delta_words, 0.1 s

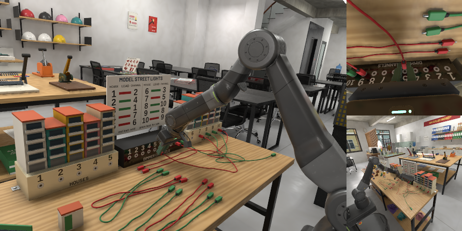R -19 417 947, -36 86 35, -69 0 -72, 12. Base. Camera 466, 2 26 97, 100 -8 0

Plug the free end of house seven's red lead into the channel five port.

R left 2 up 1 away 3 close 12 B500500500
